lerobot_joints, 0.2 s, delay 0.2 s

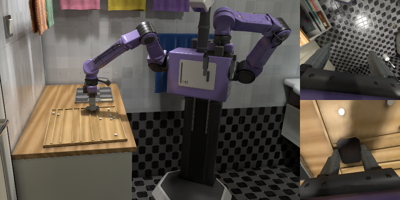R joints 133 -8 -52 111 69 -62 -5, 390 -492 38, 0 0 -100, 80 59 0, 52. L joints 152 28 49 84 0 -116 77, 486 172 317, 0 0 -100, 0 100 0, 94. Torso joints 652. Base. Camera 1651 367 597, -87 -36 -33, -39 92 3
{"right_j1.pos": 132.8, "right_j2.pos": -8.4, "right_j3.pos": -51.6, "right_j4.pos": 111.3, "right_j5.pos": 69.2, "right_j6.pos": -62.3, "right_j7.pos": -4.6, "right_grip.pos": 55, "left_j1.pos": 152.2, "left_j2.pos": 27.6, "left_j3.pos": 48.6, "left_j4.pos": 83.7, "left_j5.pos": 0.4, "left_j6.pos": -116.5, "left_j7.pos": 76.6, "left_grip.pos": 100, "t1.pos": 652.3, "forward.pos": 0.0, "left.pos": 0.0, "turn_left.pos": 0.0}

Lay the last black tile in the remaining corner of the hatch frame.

{"right_j1.pos": 138.9, "right_j2.pos": -9.8, "right_j3.pos": -58.1, "right_j4.pos": 119.8, "right_j5.pos": 67.4, "right_j6.pos": -64.1, "right_j7.pos": -11.1, "right_grip.pos": 47, "left_j1.pos": 152.3, "left_j2.pos": 27.6, "left_j3.pos": 48.6, "left_j4.pos": 83.8, "left_j5.pos": 0.4, "left_j6.pos": -116.5, "left_j7.pos": 76.7, "left_grip.pos": 100, "t1.pos": 652.3, "forward.pos": 0.1, "left.pos": 0.0, "turn_left.pos": 0.0}
